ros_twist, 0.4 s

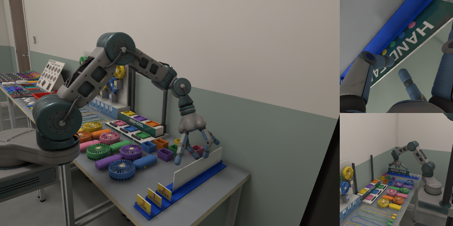R 567 -353 95, 2 -48 -88, 5 -87 48, 20, tips 0 -19 156, 124 0 138, 0 20 156, -124 0 138. Base. Camera -7 -760 464, 67 68 -30, 73 -68 7

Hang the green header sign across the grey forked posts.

twist: {linear: {x: 0.001, y: 0.002, z: -0.076}, angular: {x: 0.00, y: 0.00, z: 0.00}}
gripper: {position: 0.022}
thumb: {thumb_x: 0.000, thumb_y: -0.005, thumb_z: 0.001}
index: {index_x: 0.001, index_y: 0.000, index_z: -0.001}
middle: {middle_x: 0.000, middle_y: 0.008, middle_z: 0.006}
ring: {ring_x: -0.002, ring_y: 0.000, ring_z: 0.000}
cmd_vel: {linear: {x: 0.000, y: 0.000}, angular: {z: 0.000}}
